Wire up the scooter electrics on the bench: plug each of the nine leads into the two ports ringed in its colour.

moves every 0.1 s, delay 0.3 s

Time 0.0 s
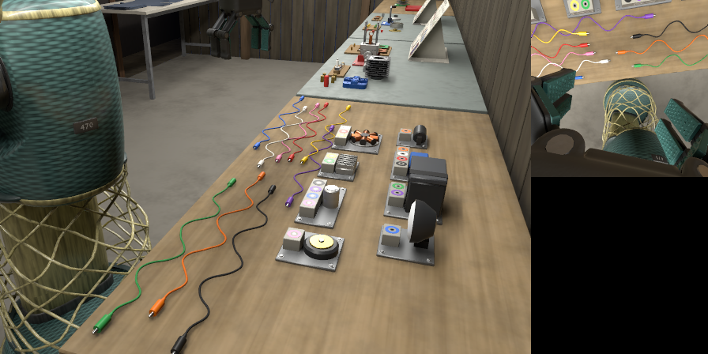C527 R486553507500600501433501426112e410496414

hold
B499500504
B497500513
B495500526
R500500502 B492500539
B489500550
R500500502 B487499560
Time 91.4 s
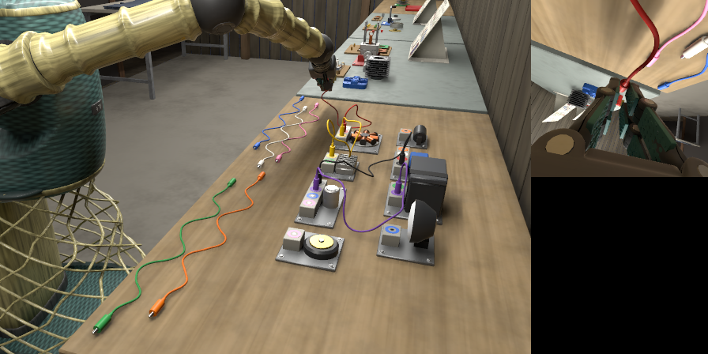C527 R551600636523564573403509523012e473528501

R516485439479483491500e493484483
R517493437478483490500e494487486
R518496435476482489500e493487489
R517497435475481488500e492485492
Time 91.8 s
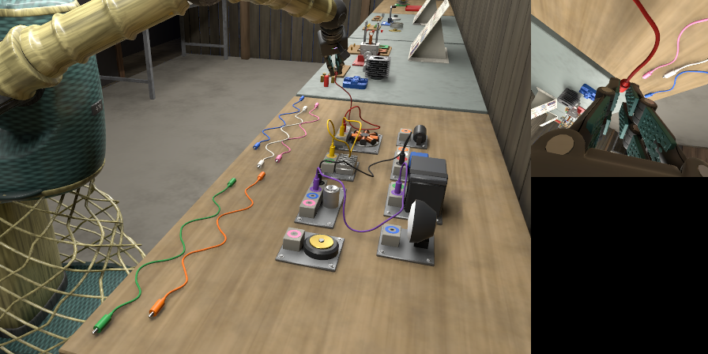C527 R555584615518579559403524498012e468513494

R517497434474480488500e491483493
R517498433474480488500e490483492
R517498433475481488500e489482490
R516499434475482488500e488483488
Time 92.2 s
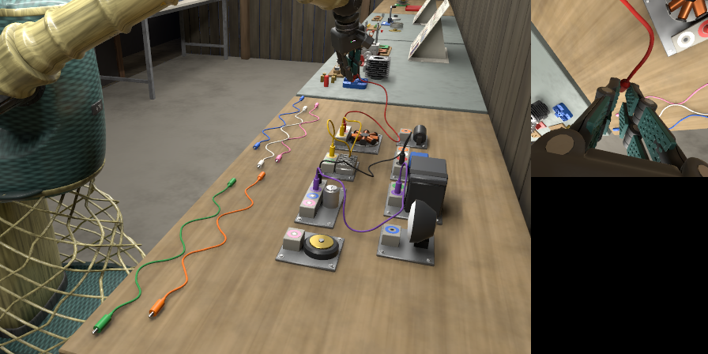C527 R563583587520592534414533462012e465507488

R515499435476482488500e488483486
R515500435478483489500e487484484
R514504434479484490500e488486483
R514510436481485491500e490490482
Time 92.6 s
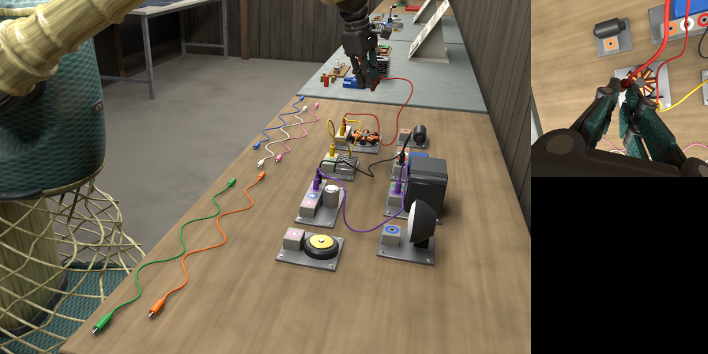C527 R571582555533594504438525425012e459498481

R512521443483487492500e494496484
R510530451486490493500e499501489
R507535465489492495500e502504496
R504533478492494496500e504506500
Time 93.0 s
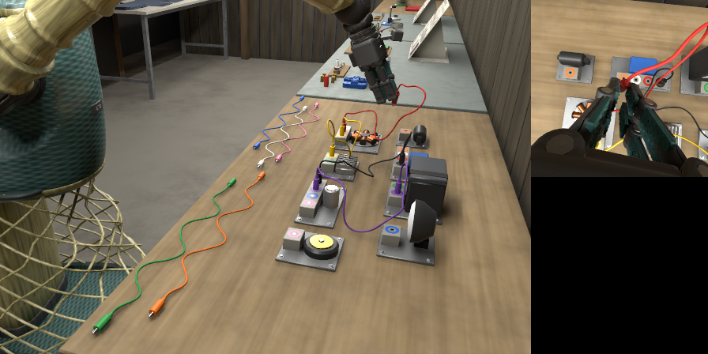C527 R576586528547588488460509409012e455494473

R502524489
R501514494
R500507497499500500500
hold
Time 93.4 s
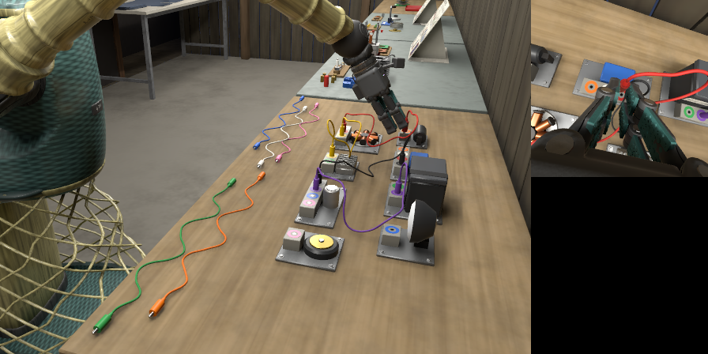C527 R579599517553583482468500405012e456496472

hold
hold
hold
hold
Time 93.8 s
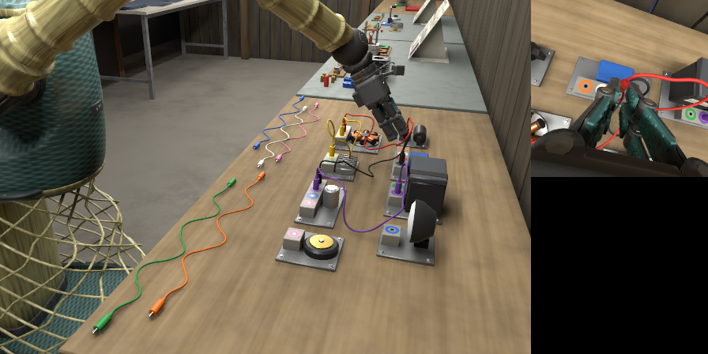C527 R579601516553583482468500405012e457497472

hold
hold
hold
hold
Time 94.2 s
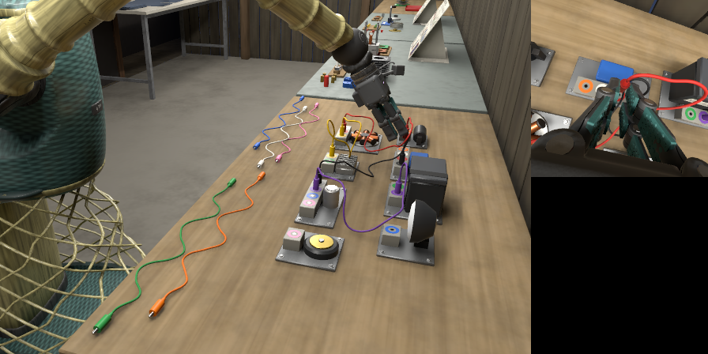C527 R579601516553583482468500405012e457497472

hold
hold
hold
hold
